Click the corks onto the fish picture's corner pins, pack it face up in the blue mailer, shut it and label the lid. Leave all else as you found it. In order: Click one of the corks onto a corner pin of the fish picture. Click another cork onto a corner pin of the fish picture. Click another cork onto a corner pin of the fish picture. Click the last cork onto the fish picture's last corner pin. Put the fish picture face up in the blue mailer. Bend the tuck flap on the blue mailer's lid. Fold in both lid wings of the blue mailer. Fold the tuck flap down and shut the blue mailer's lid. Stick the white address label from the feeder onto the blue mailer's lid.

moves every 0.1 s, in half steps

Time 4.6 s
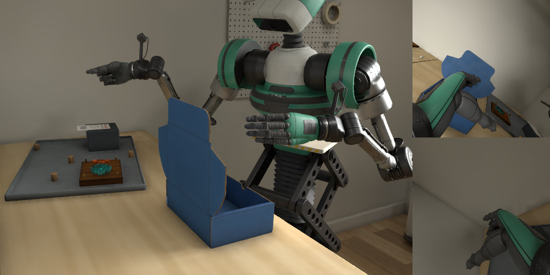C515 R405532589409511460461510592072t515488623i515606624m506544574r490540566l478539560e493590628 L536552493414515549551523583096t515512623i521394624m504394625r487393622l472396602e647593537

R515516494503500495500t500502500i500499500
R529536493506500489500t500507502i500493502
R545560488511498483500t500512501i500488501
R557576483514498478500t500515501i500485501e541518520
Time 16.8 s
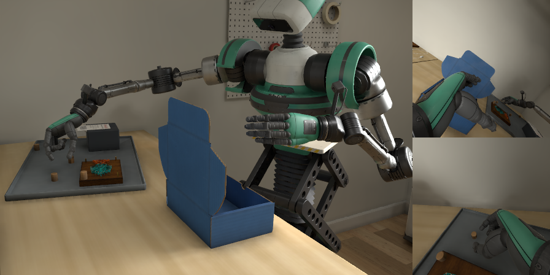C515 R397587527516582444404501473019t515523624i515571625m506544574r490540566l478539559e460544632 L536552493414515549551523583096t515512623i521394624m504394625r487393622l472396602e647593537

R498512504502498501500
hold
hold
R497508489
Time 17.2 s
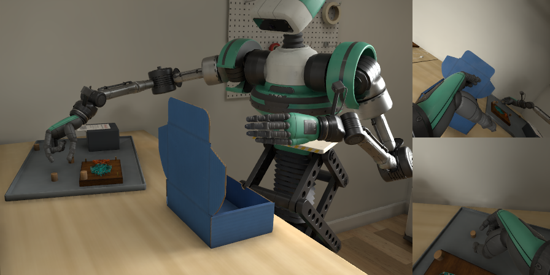C515 R397588527516582445404500472019t515523624i515571625m506544574r490540566l478539559e460545632 L536552493414515549551523583096t515512623i521394624m504394625r487393622l472396602e647593537

R492520477
R491532467502500501500
R489536466t500501500i500497500
R492536477t500507500i501491500
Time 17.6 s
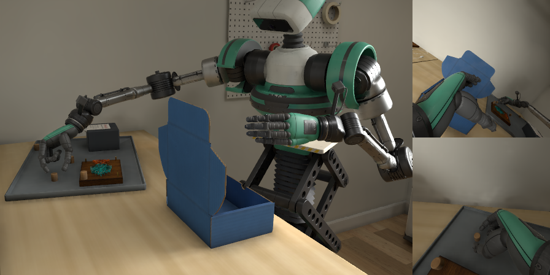C515 R395594522516582445404500472019t515523624i515570625m506544574r490540566l478539559e460548624 L536552493414515549551523583096t515512623i521394624m504394625r487393622l472396602e647593537

R496534491t500510500i501488500e500506484
R500522500t500510501i500494500
Rt500503501i500495500
Rt500499499i500496499
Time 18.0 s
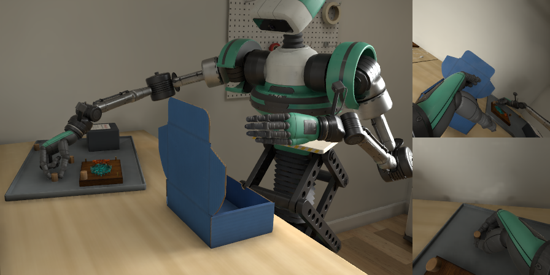C515 R394598521516582445404500472006t515532625i515561626m506544574r490540566l478539559e460549622 L536552493414515549551523583096t515512623i521394624m504394625r487393622l472396602e647593537

Rt500503498i501491498m500500499r500500498l501501499
Rt500506497i501492497m500500497r500500497l501500497
Rt500509498i501493498l501500497
R500496500t501509498m500500497r500500497
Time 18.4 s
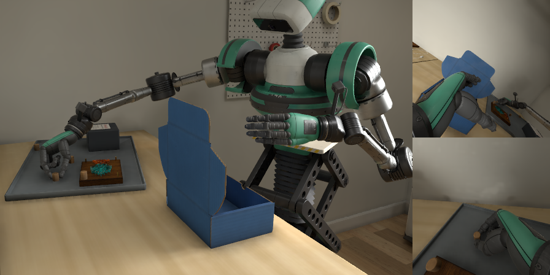C515 R394598521516582445404500472004t515532624i516558625m506544571r490540563l479539556e460549622 L536552493414515549551523583096t515512623i521394624m504394625r487393622l472396602e647593537

R501476503m500500497r500500497l500500498
R503452511500498500500i501492498m500500497r500500497l500500498
R510430531500492500500t501509498i502491497m500500497r500500497l500501498
R521424553500486500500i502490497m500500497r500500497l501501498
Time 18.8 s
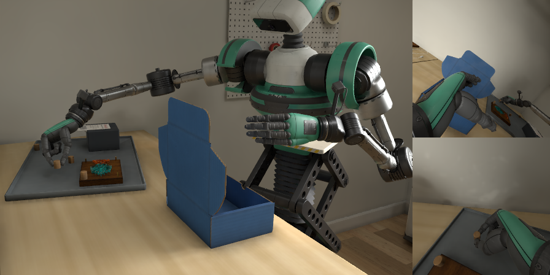C515 R395588525517582446405500469004t515532624i516558626m506544568r490540560l479540554e459546627 L536552493414515549551523583096t515512623i521394624m504394625r487393622l472396602e647593537

R530446578500482500500t501511497i502489496m500500497l500501498
R536478595498480499500t501513496i501488496m500500497r500501498l500501498
R539502604498478499500t502514495i502486495m500500497
R537514598499480497500t502516495i503485495r499501499l500501499
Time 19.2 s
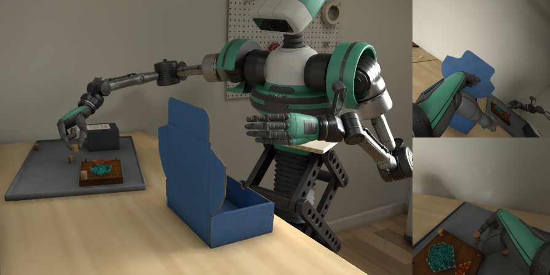C515 R402583542523582448409499458003t515533624i516558625m506544565r491541557l479541552e463539646 L536552493414515549551523583096t515512623i521394624m504394625r487393622l472396602e647593537

R529526575501484498500t502517495i503483494m500501498r499501499
R518534546500488500500
R509526521500492500500i502483493r500501499
Rt501515495i502485494r500501499
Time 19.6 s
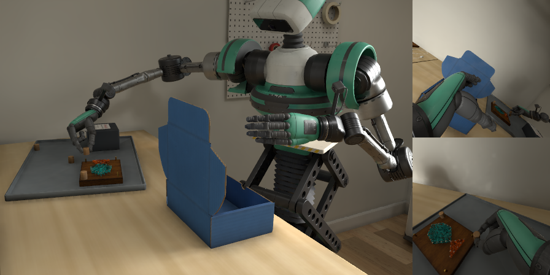C515 R407589553528582450413499450003t515533624i516557626m506545563r490542557l478541551e467535654 L536552493414515549551523583096t515512623i521394624m504394625r487393622l472396602e647593537

Rt501513496i502486495
Rt501512496i502488495
Rt502511497i502488496
R502500492i502489496
